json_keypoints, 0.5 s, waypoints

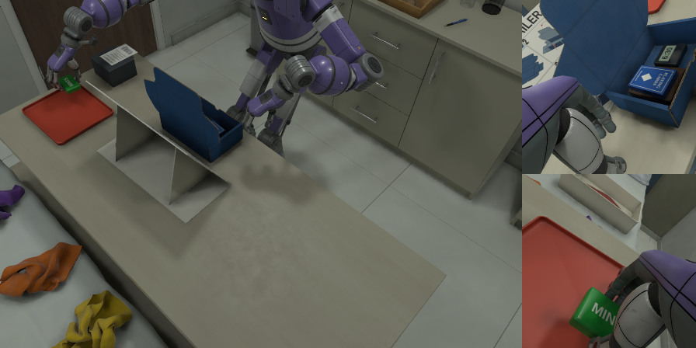R 691 -310 70, 0 0 -100, 100 -4 0, 45, tips 16 16 124, 21 76 125, 4 75 125, -13 75 122. L 412 339 137, 0 0 -100, -85 53 0, 32, tips 15 -23 124, 21 -70 125, 4 -71 125, -13 -71 122. Base. Camera 1145 1026 1121, -47 -43 -77, -70 71 3
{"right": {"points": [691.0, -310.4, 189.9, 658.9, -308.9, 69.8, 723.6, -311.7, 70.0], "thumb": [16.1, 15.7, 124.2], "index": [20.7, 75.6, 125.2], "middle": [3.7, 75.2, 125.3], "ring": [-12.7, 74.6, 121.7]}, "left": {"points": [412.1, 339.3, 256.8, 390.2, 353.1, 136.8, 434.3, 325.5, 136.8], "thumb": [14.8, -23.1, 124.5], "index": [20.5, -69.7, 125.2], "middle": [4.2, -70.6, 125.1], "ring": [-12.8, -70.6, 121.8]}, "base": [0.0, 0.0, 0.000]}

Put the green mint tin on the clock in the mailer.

{"right": {"points": [669.2, -286.2, 234.2, 644.1, -286.0, 114.2, 694.0, -285.7, 114.1], "thumb": [15.9, 37.3, 120.3], "index": [20.6, 63.8, 123.1], "middle": [3.8, 68.7, 123.9], "ring": [-12.4, 72.1, 121.0]}, "left": {"points": [411.9, 339.3, 256.9, 390.0, 353.2, 136.9, 434.3, 325.5, 137.0], "thumb": [14.9, -23.2, 124.5], "index": [20.5, -69.8, 125.2], "ring": [-12.8, -70.7, 121.8]}, "base": [0.0, -0.2, 0.000]}
